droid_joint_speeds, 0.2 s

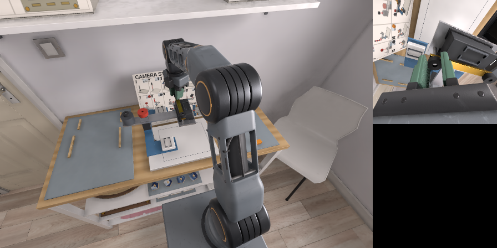R joints -5 25 82 0 73 65, 552 47 295, -1 0 -100, -86 -51 0, 23. Torso joints 494. Base. Head -15 50. Camera 14 147 737, 62 -17 -77, -26 -97 0

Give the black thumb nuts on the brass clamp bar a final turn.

[0.00, 0.00, 0.01, 0.01, -0.01, 1.44, 0.86, 0.000, 0.000, 0.000, 0.00, 0.00, 0.00]
